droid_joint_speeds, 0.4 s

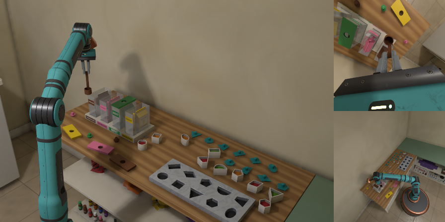R joints -53 7 69 0 104 -13, 440 513 327, 0 0 -100, -92 40 0, 13. Base. Camera -104 -1220 1103, 45 74 -50, 86 -51 2

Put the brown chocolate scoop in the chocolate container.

[0.05, 0.21, -0.28, 0.00, 0.09, 1.25, 0.91, 0.000, 0.000, 0.000]
